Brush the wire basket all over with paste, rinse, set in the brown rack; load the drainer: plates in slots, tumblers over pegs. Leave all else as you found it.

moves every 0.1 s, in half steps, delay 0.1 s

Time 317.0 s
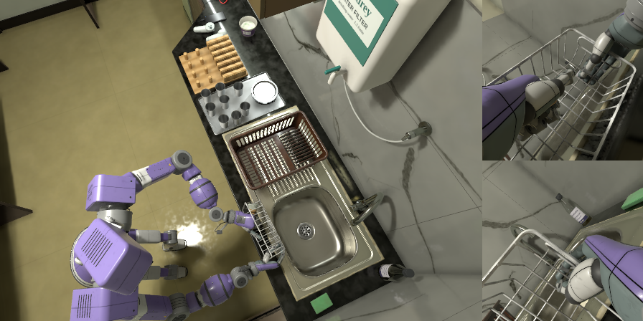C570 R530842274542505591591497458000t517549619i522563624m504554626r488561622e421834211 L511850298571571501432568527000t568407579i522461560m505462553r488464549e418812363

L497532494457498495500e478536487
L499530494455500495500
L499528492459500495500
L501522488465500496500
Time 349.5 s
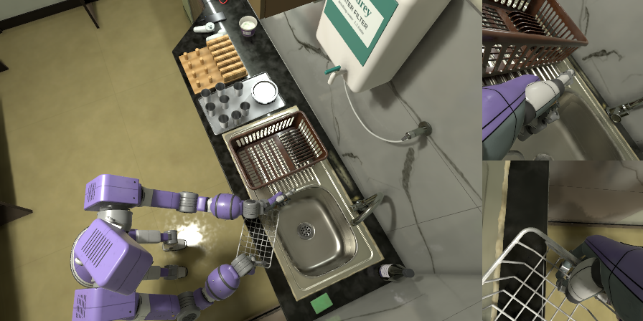C570 R503856264520575563495565425000t517551619i522564624m504555626r488561622e434824213 L550840318586536464475468409000t568407580i522461560m505462552r488464549e428822320

L499478504
L495486491
L496512486
L499528490
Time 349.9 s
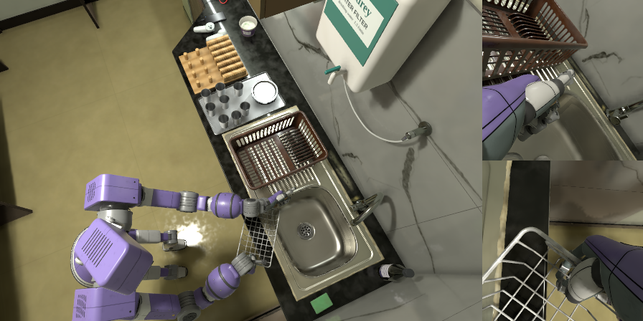C570 R503856264520575564495566425000t517551619i523564624m504555626r488561622e434824213 L550837319587535464475468409000t568407580i522461560m505462552r488464549e428822320

L500512502
L501484512
L500478504
L497490488
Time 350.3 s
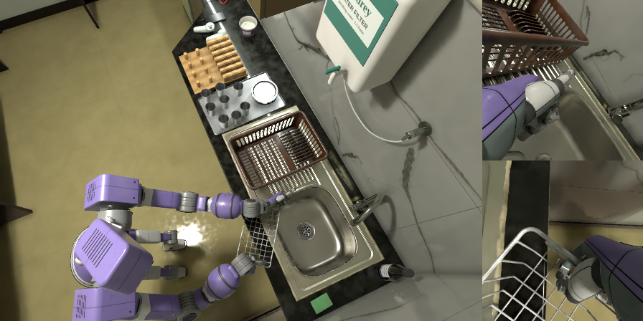C570 R503856264520575564495566425000t517551619i522564624m504555626r488561622e434824214 L550838320586535464475468409000t568407580i522461560m505462552r488464549e429822320

L496514486
L499528492
L500510504
L501484510
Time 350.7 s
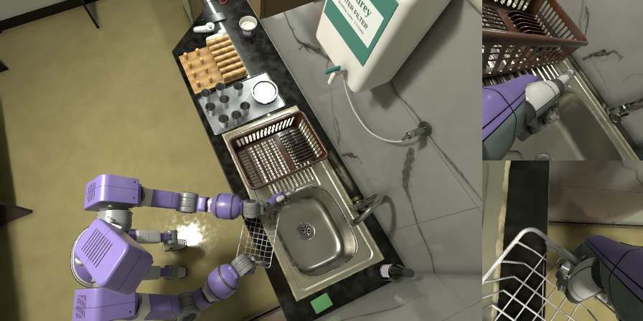C570 R503856264520575563495565424000t517551619i522564624m504555626r488561622e434824213 L550840318586536464475468409000t568407580i522461560m505462552r488464549e428822320

L500478502
L497492490
L497516488
L499530492
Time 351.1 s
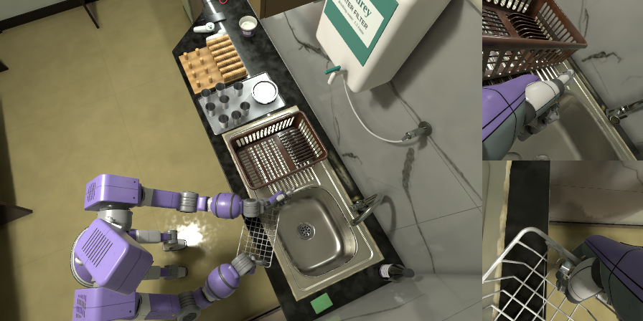C570 R503856264520575564495566425000t517551619i523565624m504555626r488561622e434824213 L550837319586535464475468409000t568407580i522461560m505462552r488464549e428822320

L500508502
L501478510
L500478502
L497496490
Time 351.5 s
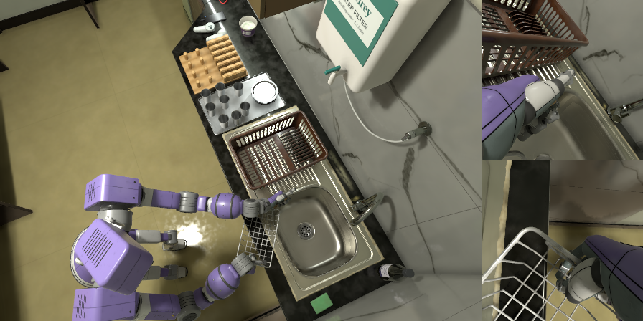C570 R503856264520575564495566425000t517551619i522564624m504555626r488561622e434824214 L550837319586535464475468409000t568407580i522461560m505462552r488464549e429822320

L497520488
L499532490
L499526494
hold
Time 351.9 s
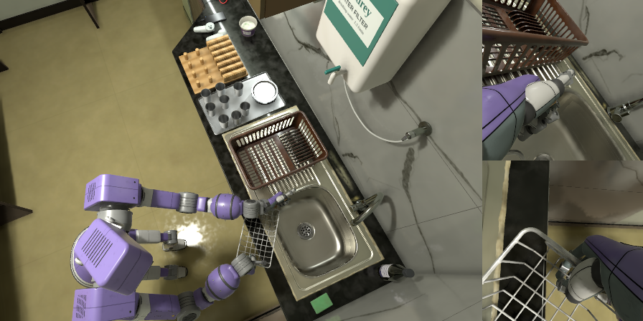C570 R503856264520575563495565424000t517551619i523564624m504555626r488561622e434824213 L550841318586536464475468409000t568407580i522461560m505462552r488464549e428822319

hold
hold
L499502508
L495500521
L474494531500494502500e479520523
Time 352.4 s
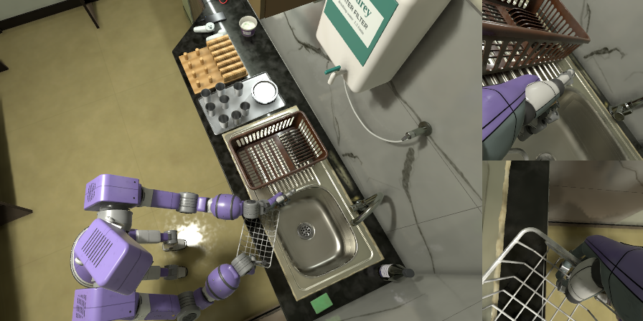C570 R503856264520575563495565425000t517551619i522564624m504555626r488561622e434824214 L550841319586536464475468409000t568407580i522461560m505462552r488464549e428823320

L450488532502492504500
L435488528502494504500
L434488522502494504500
L450490506502496504500
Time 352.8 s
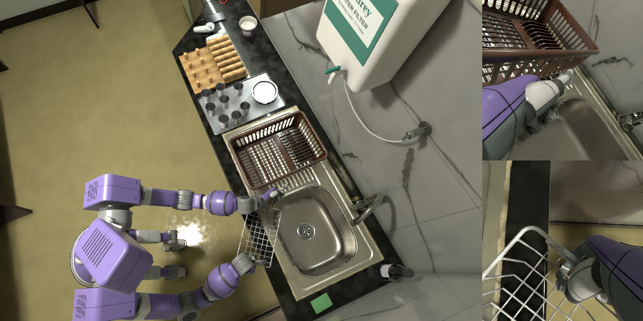C570 R503856264520575563495565425000t518551619i522564624m504555626r488560622e434824214 L539839326587538468480468407000t568407580i522461560m505462552r488464549e418831325

L468494488
L485498480
L494498481
L498500484
